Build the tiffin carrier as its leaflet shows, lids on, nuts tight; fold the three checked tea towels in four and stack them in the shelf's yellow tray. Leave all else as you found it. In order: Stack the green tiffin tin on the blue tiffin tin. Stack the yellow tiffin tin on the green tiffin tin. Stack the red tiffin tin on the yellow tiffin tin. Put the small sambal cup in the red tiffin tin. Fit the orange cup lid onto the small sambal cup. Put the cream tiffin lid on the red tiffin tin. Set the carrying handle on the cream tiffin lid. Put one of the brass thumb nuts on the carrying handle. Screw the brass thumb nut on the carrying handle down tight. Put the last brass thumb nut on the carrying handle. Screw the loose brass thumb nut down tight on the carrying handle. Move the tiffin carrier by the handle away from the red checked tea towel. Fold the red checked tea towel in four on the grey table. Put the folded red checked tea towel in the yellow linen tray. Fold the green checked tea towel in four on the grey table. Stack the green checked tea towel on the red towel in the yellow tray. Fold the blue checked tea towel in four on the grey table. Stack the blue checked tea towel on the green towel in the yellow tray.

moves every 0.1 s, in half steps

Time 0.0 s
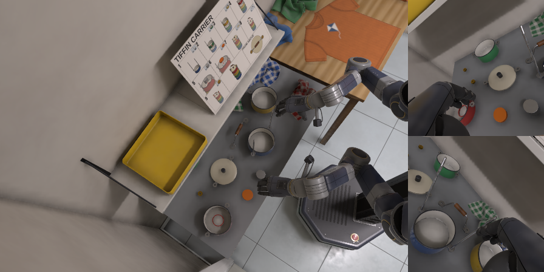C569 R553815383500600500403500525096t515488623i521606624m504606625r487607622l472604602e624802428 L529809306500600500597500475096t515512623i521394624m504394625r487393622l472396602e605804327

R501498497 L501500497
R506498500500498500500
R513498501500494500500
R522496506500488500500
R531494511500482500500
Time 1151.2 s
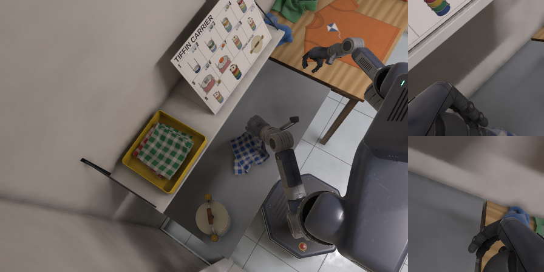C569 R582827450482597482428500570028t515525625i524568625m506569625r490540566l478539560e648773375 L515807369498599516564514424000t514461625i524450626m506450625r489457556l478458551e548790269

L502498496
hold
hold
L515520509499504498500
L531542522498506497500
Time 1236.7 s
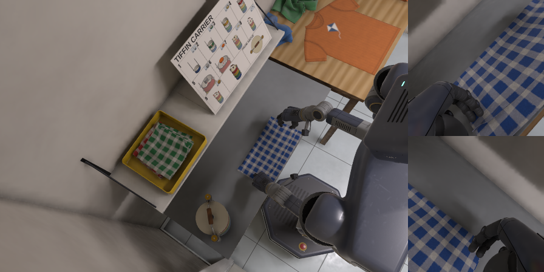C569 R552850387497600494411500545030t515525624i524569626m506569625r490540566l479539560e635780332 L521867322502600502566500425030t515475624i524431625m506431625r490460566l478461559e582779250

hold
Lt500496500i500505500m500505500
Lt500496500i500505500m500505500
Li500505500m500505500
Lt500497500i500505500m500505500
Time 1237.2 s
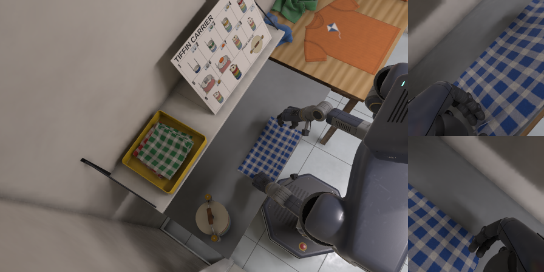C569 R552850387497600494411500545030t515525624i524569626m506569625r490540566l479539560e635780332 L521867322502600502566500425016t515470624i524439626m506439625r490460566l478461559e582779250

Lt500497500i500506500m500505500
Lt500496500i500506500m500505500
Lt500496500i500506500m500505500
Lt500496500i500506500m500505500
Lt500496500i500506499m500505500
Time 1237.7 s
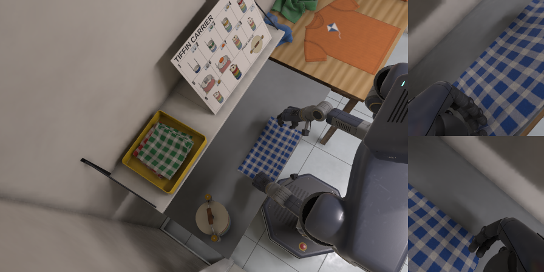C569 R552850387497600494411500545030t515525624i524569626m506569625r490540566l479539560e635780332 L521867322502600502566500425004t515465624i524447626m506446626r490460566l478461559e582779250

Lt500496500i500507498m500506499
Lt500496500m500506499
Lt500495500
Lt500494500
Lt500493500i499501500
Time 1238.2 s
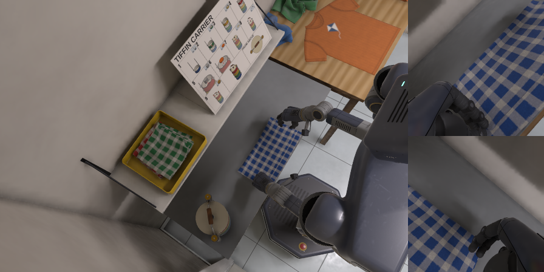C569 R552850387497600494411500545030t515525624i524569626m506569625r490540566l479539560e635780332 L521867322502600502566500425000t515462625i524452625m507451626r490460566l478461559e582779250

Lt500492499m500503499
Lt500492499i499500500m500502499
Lt500490496i499502499m499506497r500500499
Lt501485495i498505498m498509496r500500497l501500498
Lt501480493i498507497m498511495
